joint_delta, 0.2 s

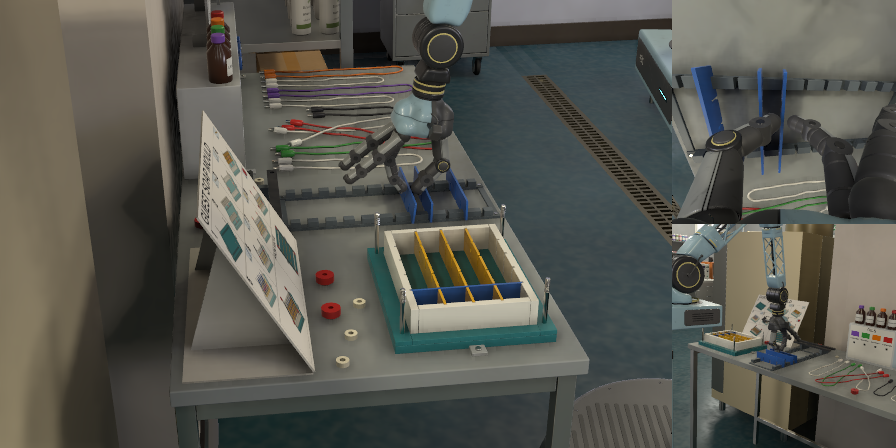R joints -2 40 3 127 -8 3 0, 601 47 942, 16 3 -99, 97 20 16, 8, tips 0 -16 176, 30 123 158, 0 15 178, -30 125 157. Torso joints 664. Base. Camera 571 1829 1736, 9 -89 -44, -100 -9 -2

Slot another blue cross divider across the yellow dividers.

R498509498497500493500499t500500500i500502498m500500500r500500500 B500500500
